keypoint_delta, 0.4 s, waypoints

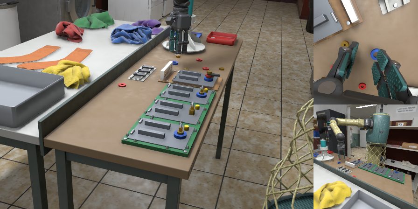R 114 430 1503, 1 100 -1, -53 1 85, 41. Camera 515, 2 42 91, 100 -5 0

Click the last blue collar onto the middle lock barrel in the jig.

R492518535499500501499499502
